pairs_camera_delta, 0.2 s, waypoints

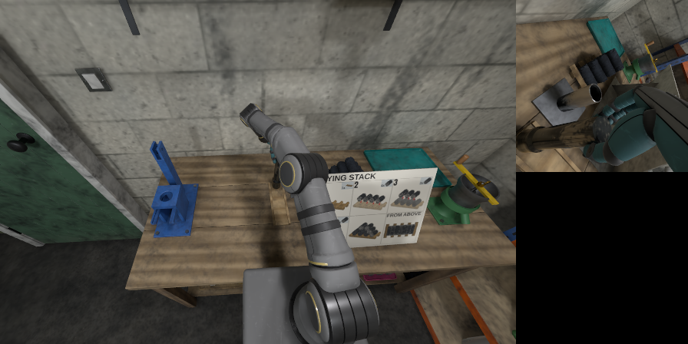R 85 -47 792, 1 81 59, 100 -4 4, 30, tips 10 20 105, 19 60 108, 3 64 107. Base. Head -3 50. Camera 761, 0 -64 -77

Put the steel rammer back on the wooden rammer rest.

position x=+0 y=+0 z=+0 rotation rx=+0.0 ry=-0.1 rz=+0.0 grip=-18 thumb thumb_x=+2 thumb_y=+22 thumb_z=-5 index index_x=-1 index_y=-8 index_z=-1 middle middle_x=+0 middle_y=-4 middle_z=+0 | base forward=+0 left=+0 turn_left=+0.0 | head pan=+0.1 tilt=+0.0
